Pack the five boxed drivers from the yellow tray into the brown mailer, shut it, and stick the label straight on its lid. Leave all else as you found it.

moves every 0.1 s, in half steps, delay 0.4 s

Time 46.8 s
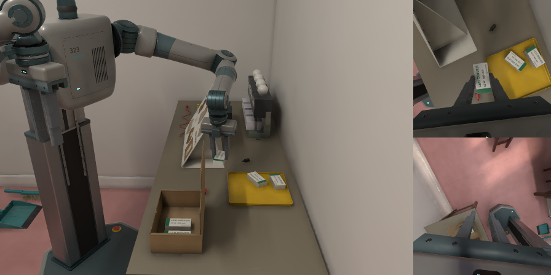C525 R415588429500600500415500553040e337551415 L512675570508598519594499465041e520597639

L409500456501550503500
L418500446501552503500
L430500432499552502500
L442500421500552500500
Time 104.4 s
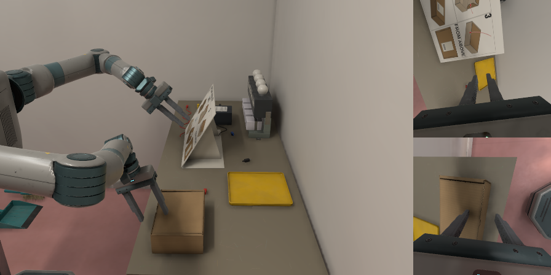C525 R459683490534594499406534503091e434596407 L482642584573568498568427498026e380596652

R509448371500500522500
R509450371501500520500
R509450371501500520500e443474409
R509450371501500520500
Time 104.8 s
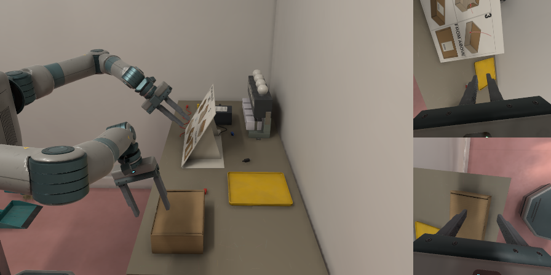C525 R461671474525597499403525503091e427588391 L482642584573568498568427498026e380596652

R507450370500500522500
R507450370500500522500
R507454377501500520500
R505464410500500514500
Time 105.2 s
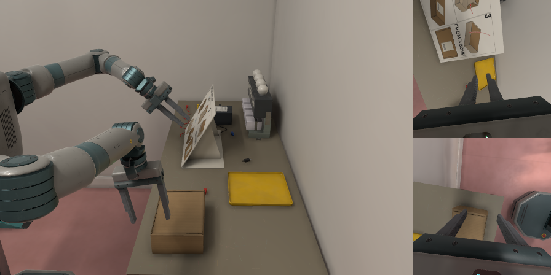C525 R462663454514599500401514503091e418584375 L482642584573568498568427498026e380596652

hold
hold
hold
hold
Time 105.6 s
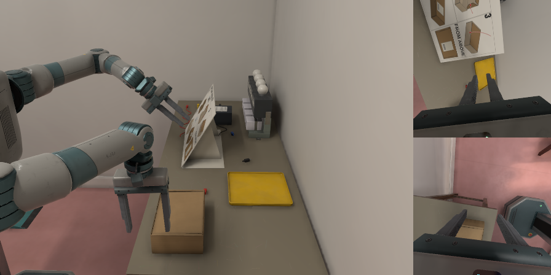C525 R464656434502600500400502503091e410582365 L482642584573568498568427498026e380596652

hold
hold
B500502500
R498498499 B500508500
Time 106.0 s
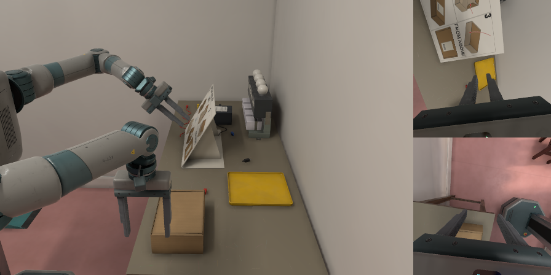C525 R464654430500600500400500503091e410582365 L482642584573568498568427498026e380596652

B500516500
B500525500
B500533500
B500541500
B500548500
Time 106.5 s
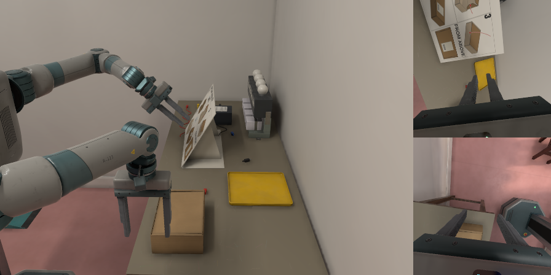C525 R464654431500600500400500503091e410582368 L482642585573568498568427498026e380596655

B500555500
B500560501
B500565501
B500568500
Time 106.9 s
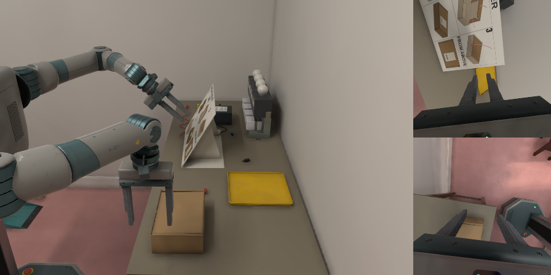C525 R465654446500600500400500503091e410582384 L482642600573568498568427498026e381596672

B500571500
B500572501
B501573501
B501572500
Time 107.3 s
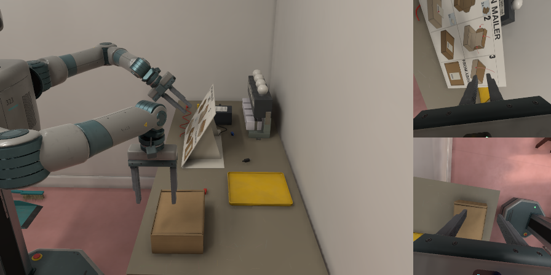C525 R466654473500600500400500503091e411582411 L483642627573568498568427498026e382596699

B500571500
B500568500
B500564500
B500559501
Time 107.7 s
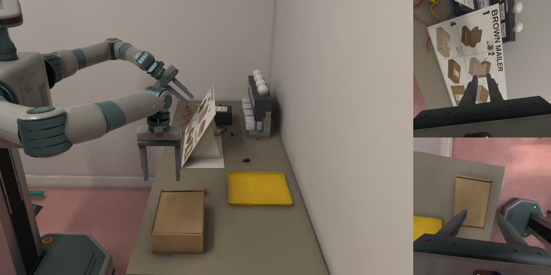C525 R467654504500600500400500503091e413582442 L484642657573568498568427498026e383596729

B500554501
B500547500
B500540500
B500532500
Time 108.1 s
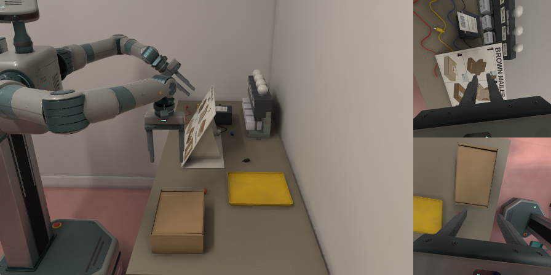C525 R468654532500600500400500503091e414582469 L485642686573568498568427498026e383596757

B500524500
B500516500
hold
hold
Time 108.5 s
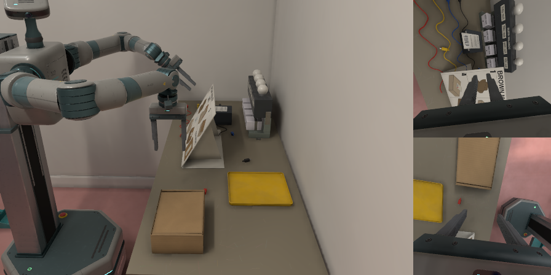C525 R469654551500600500400500502091e414582487 L485642705573568498568427499026e384596774

hold
hold
hold
hold
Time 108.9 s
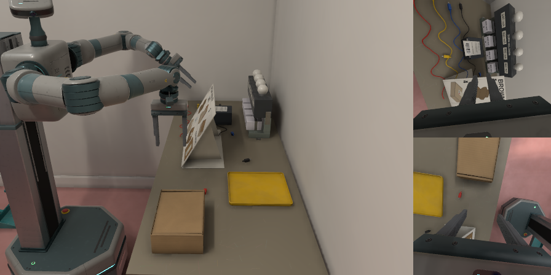C525 R469654557500600499400500502091e414582491 L486642711573568498568427499026e384596778

hold
hold
hold
L507524526
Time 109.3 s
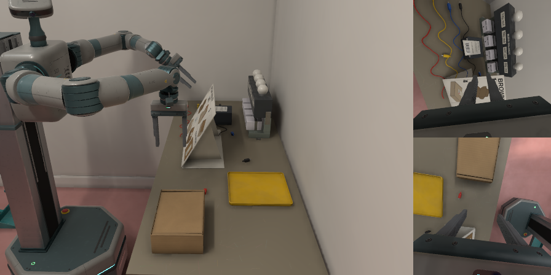C525 R469654556500600500400500502091e414582491 L486642710573568498568427498026e384596778

L514550555500502500500
L522574579500504500500
L523582588
L523586588500506500500
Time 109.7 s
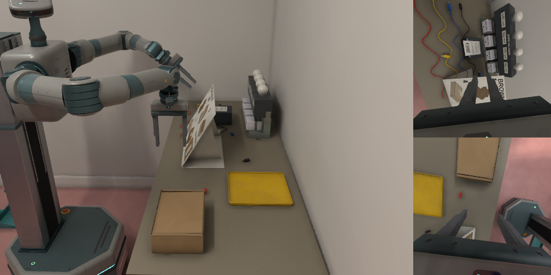C525 R469654556500600500400500502091e414582491 L486642710573568498568427498026e384596778

L524588583
L525594574501504498500
L527600564
L529610543501502498500e521528490
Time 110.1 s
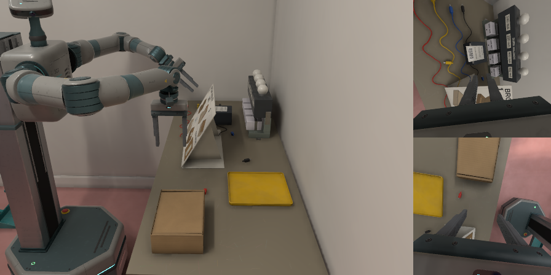C525 R469654556500600500400500502091e414582491 L489653722573569497569427497026e377600781

L527610525
L519582511
hold
hold
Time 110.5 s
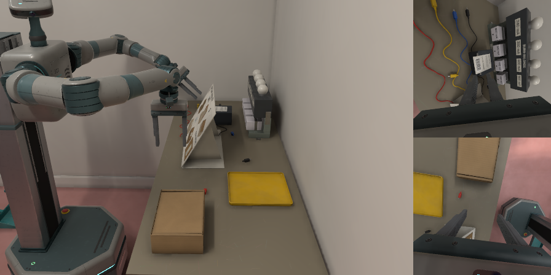C525 R469654556500600500400500502091e414582491 L494669733573568496568427496026e375604781

hold
hold
L498498499
hold
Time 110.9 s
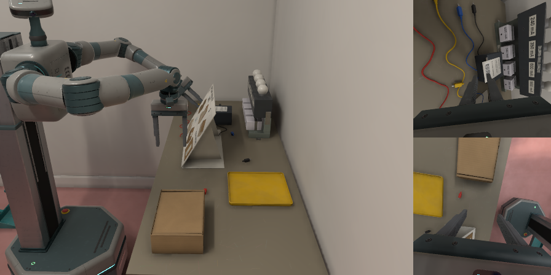C525 R469654556500600500400500502091e414582491 L497681736573568495568427495026e378607780

hold
L526512498
L551524496
L565524496
L558514496
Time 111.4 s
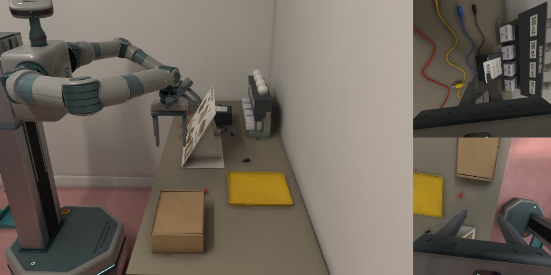C525 R469654556500600500400500502091e414582491 L497682736573568496568427495026e379607780

L537502498
L517494497
L506484499
L499478497
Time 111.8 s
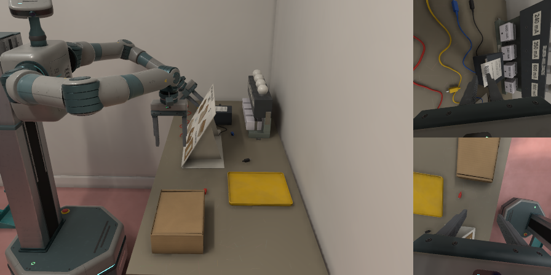C525 R469654556500600500400500502091e414582491 L506686736573569495568427495026e386609776

L497476498
L494482498500500500474
L493488500
L493492500
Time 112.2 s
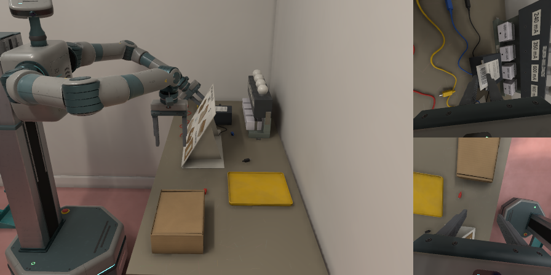C525 R469654556500600500400500502091e414582491 L508684735573568496568427495026e387609776

hold
hold
hold
L491504499
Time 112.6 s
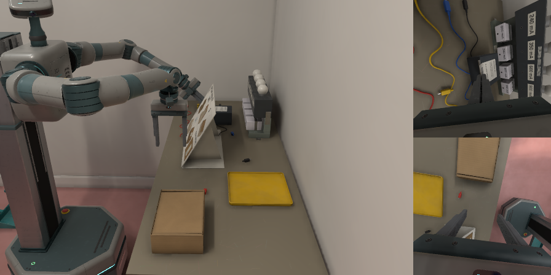C525 R469654556500600500400500502091e414582491 L508681735574567495567426495000e387608776

L488484499
L486462500
L484440502e490472508
L486426500e486466510
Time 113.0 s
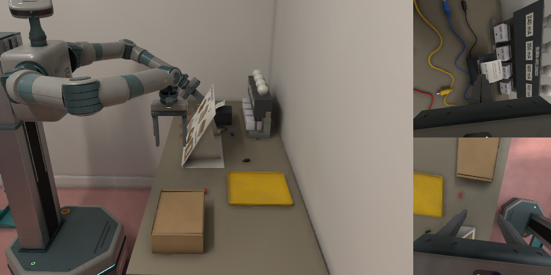C525 R469654556500600500400500502091e414582491 L508681735574567495567426496000e386608776

L483422501e483466511
L484418499
L482416498
L482412498
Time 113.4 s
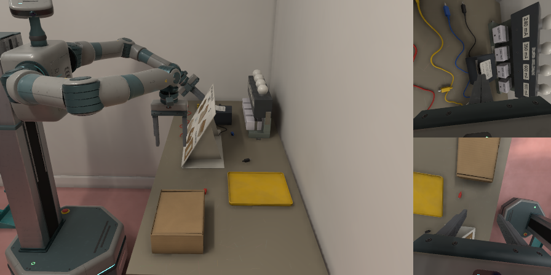C525 R469654556500600500400500502091e414582491 L506674736573568496568427495000e384605778

L479400498
L478386500
L477374499
L475368498
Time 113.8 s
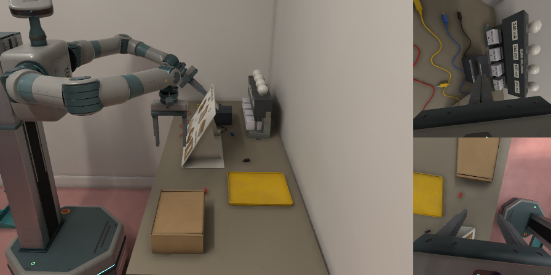C525 R469654556500600500400500502091e414582491 L503661736573568496568427495000e380600780

L475366498e485462504
L474366499
L475366498
L473366497
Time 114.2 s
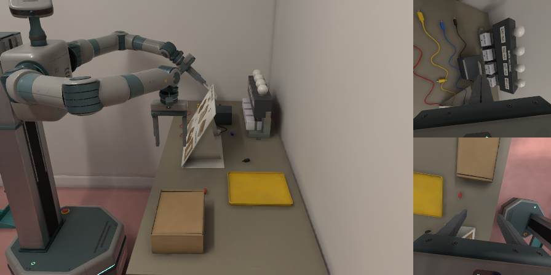C525 R469654556500600500400500502091e414582491 L500643736573568496568427495000e377596781

L473366497
L475372498
L482406498
L489446498
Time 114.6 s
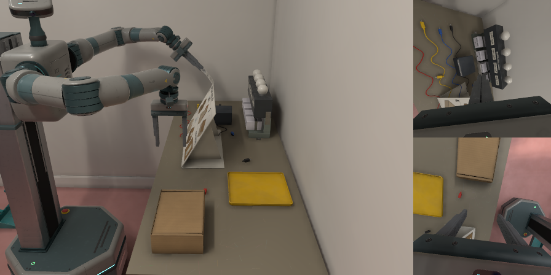C525 R469654556500600500400500502091e414582491 L496622736573568496568427495000e375590782

L494478498
hold
hold
hold
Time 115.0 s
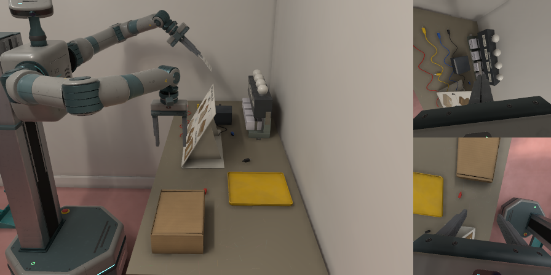C525 R469654556500600500400500502091e414582491 L493606736573568495568427495000e375586781

B500498500
B500492500
B500484500
B500475500
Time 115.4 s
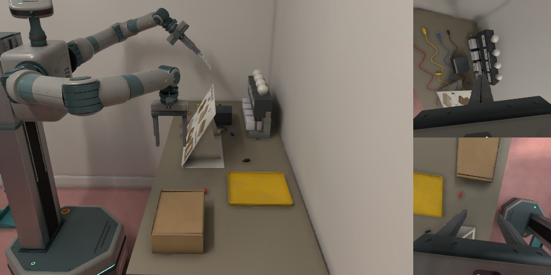C525 R469654556500600500400500502091e414582491 L493605736573568495568427495000e375586781

B500466500
B501458500
B501451500
B501445500
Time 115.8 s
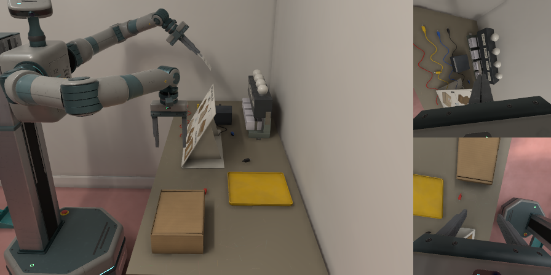C525 R469654551500600499400500502091e414582485 L493605730573568495568427495000e375586775

B500440500
B500436500
B500432500
B501429500
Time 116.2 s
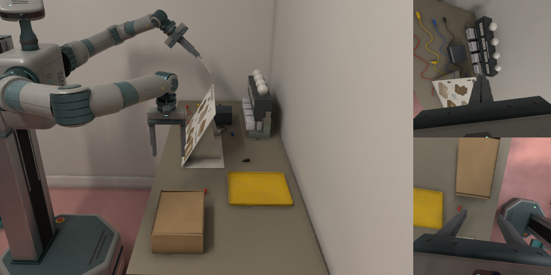C525 R468654530500600500400500502091e414582465 L493605710573568495568427495000e375586755

B501427500
B501427500
B500428500
B500429500
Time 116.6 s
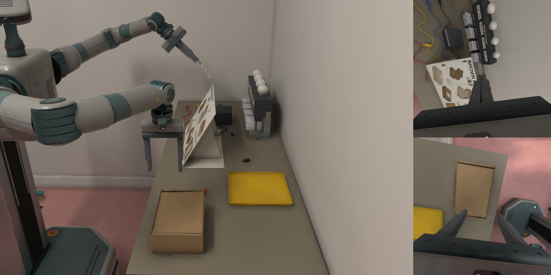C525 R467654502500600500400500502091e413582437 L492605682573568495568427495000e374586727

B500432500
B501436500
B501442500
B501447500
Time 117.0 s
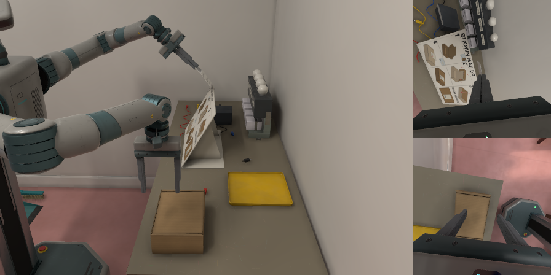C525 R467654468500600500400500502091e413582406 L491605647573568496568427495000e373586697

B500454500
B500461500
B500469500
B500477500
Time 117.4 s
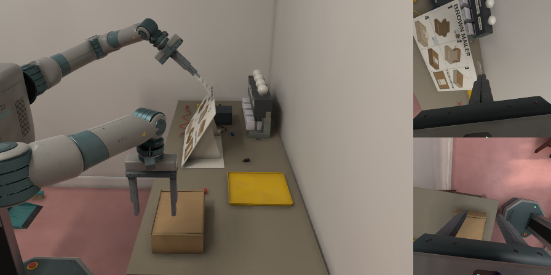C525 R467654446500600500400500502091e412582381 L491605625573568496568427495000e373586672

B500486500
hold
hold
L497500498 B500500500
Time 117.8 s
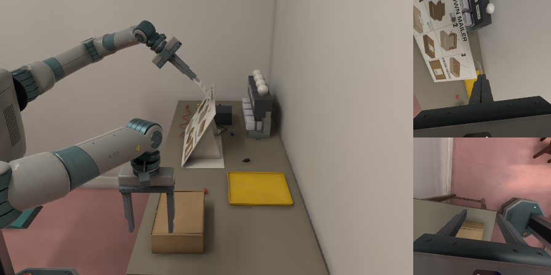C525 R466654431500600500400500502091e412582367 L490605611573568496568427495000e372586658

L492502461500498500500
L489504416
L485508382500496500500
L484512369500496500500
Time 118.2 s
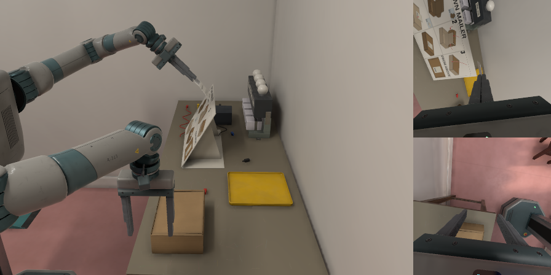C525 R466654432500600500400500502091e412582366 L490605611573568496568427495000e373586656

L482518368498494499500e573482462
L482522368
L484528369
L484532369
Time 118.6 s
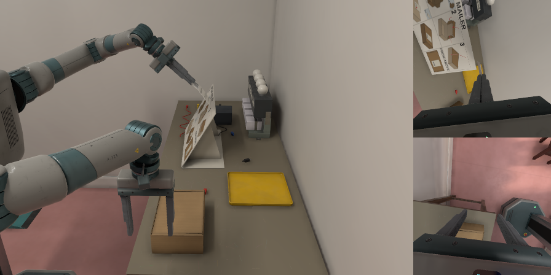C525 R466654431500600500400500502091e412582366 L489607596573568497568427497000e379585653

L485540372
L483544374e589496435
L483546374e590498430
L483550374e592498420
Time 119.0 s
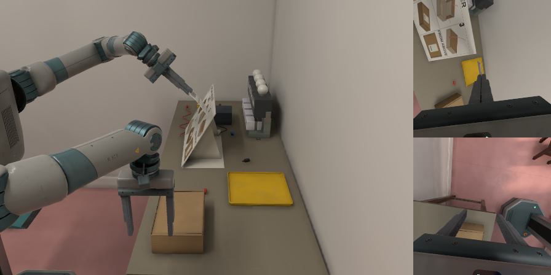C525 R466654431500600500400500502091e412582366 L487611575573568498568427498000e392582646

L484550376
L484550376
L484552376
L484552376
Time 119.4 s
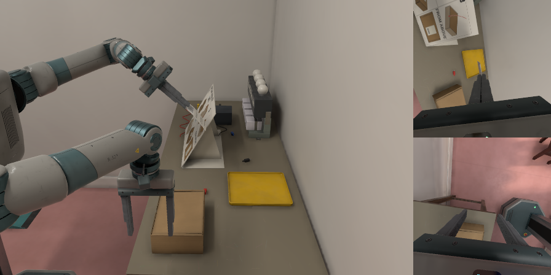C525 R466654431500600500400500502091e412582366 L485619556573568498568427498000e406582636

L484552376e583516387
L484552376e578522384
L486552377e571520379
L486552377e565530373
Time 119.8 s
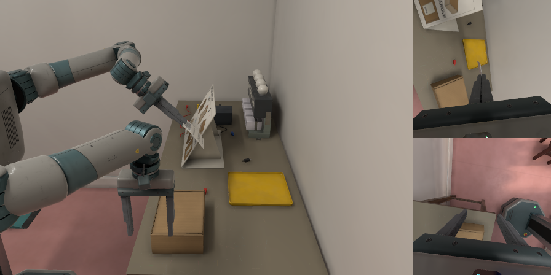C525 R466654431500600500400500502091e412582366 L483627536573568498568427498000e420583621

L486552377
L484552376
L484552376
L484548384
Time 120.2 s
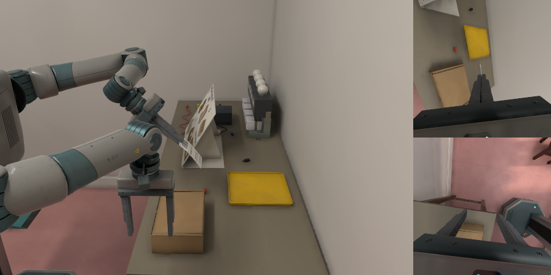C525 R466654431500600500400500502091e412582366 L481635517573568498568427498000e432586602

L488534417
L492518454
hold
L497500498
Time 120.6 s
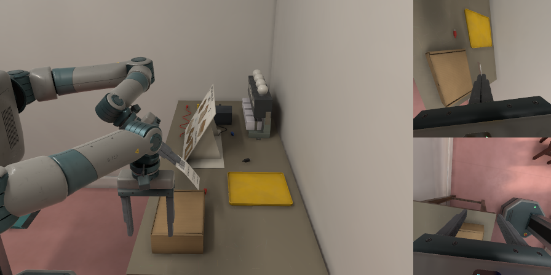C525 R466654431500600500400500502091e412582366 L479644497573568498568427498000e440592582

hold
hold
hold
L498540503
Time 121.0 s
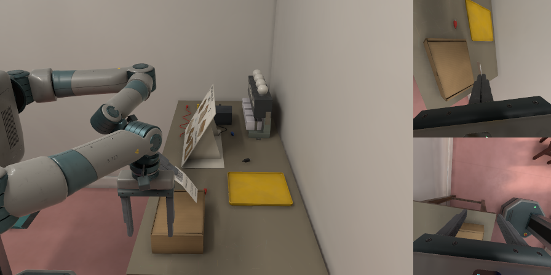C525 R466654431500600500400500502091e412582366 L478646491573568498568427498000e441594576

L497578505
L496598507
L495588504
L489568502
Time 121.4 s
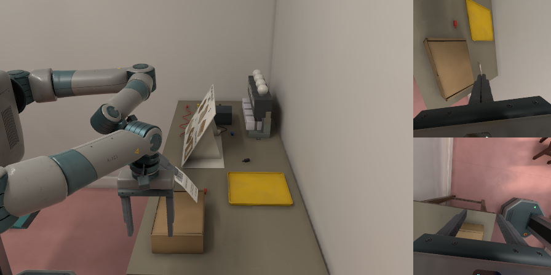C525 R466654431500600500400500502091e412582366 L478647491573568498568427498000e441595576

L479556503e498534496
L472546503
L469542503
L469542503
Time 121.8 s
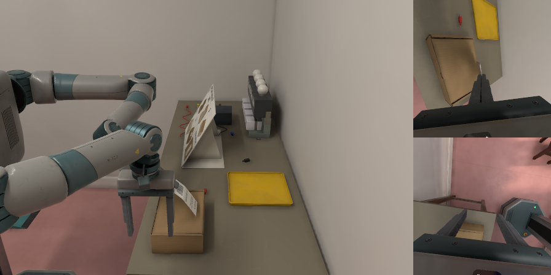C525 R466654431500600500400500502091e412582366 L478662491573568498568427498000e441604576

L472544503
L474544502
L477544502
L479542503
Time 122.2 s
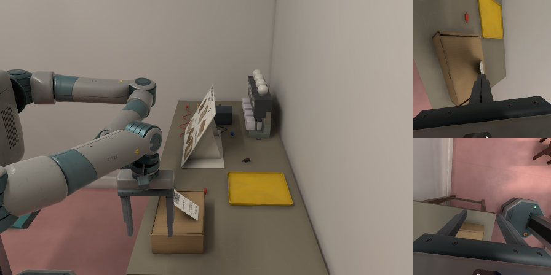C525 R466654431500600500400500502091e412582366 L473670492573568498568427498000e440609575

L483538503500500500514
L489528502
hold
hold
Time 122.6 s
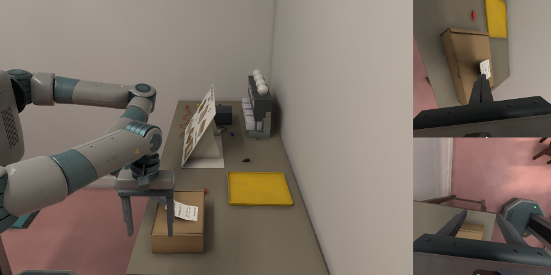C525 R466654431500600500400500502091e412582366 L470676492573568498568427498000e440614574

L494500501
L482496502
L467492502501500503500e506482492
L462484503501500510500e510454492
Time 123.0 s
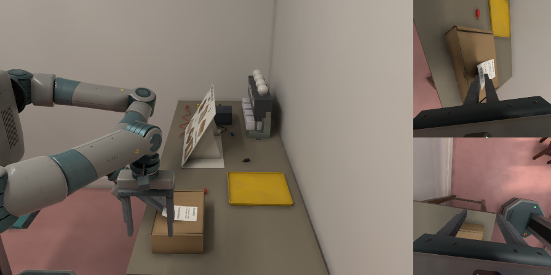C525 R466654431500600500400500502091e412582366 L469680492573568498568427498014e439617574

L469474503501500520500e510440499
L489474502501500532500
L509480501501500542500
L528492502501500549500
